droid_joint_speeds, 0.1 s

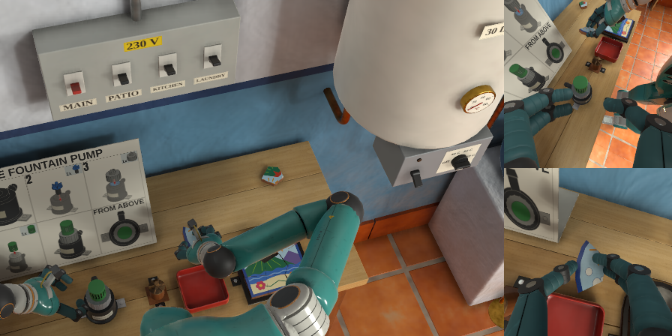R joints 56 64 -75 140 -161 87 -7, 404 -203 78, 67 -5 -74, 11 -98 16, 29, tips 0 -24 145, 12 14 144, -12 30 147. L joints 76 88 -70 138 -78 38 -105, 336 115 209, 14 -65 -75, -98 -22 1, 39, tips 0 29 130, 12 -27 131, -12 -28 131. Torso joints 485. Base. Camera -409 205 1811, 45 -31 -84, -46 -88 7

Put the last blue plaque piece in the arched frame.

[-0.06, -0.19, 0.17, -0.11, 0.19, 0.87, 0.84, 0.89, 0.000, 0.000, 0.000, 0.000, 0.000, 0.000, 0.000, 0.000, 0.000, 0.02, 0.02, 0.01, 0.02, 0.00, 0.00, 0.01, 0.69, 0.000, 0.000, 0.000, 0.000, 0.000, 0.000, 0.000, 0.000, 0.000, -0.004, 0.000, 0.000, 0.00]
